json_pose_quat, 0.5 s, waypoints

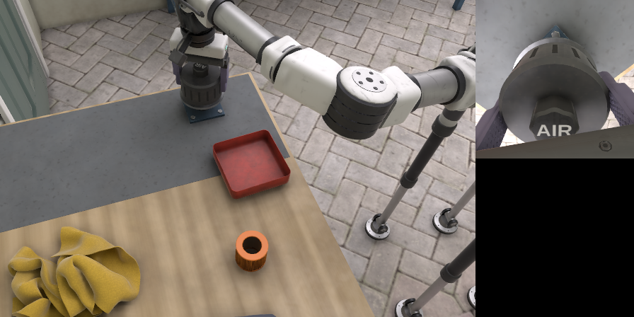R 791 -165 883, -1 0 -100, 94 -35 -1, 90. Camera 835 560 1575, -11 -59 -80, -99 15 3
{"arm": {"position": [0.791, -0.165, 0.883], "rotation": [0.002, -0.821, -0.571, 0.002], "gripper": 0.090}}

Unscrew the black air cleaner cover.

{"arm": {"position": [0.792, -0.164, 0.883], "rotation": [0.001, -0.681, -0.732, 0.002], "gripper": 0.102}}
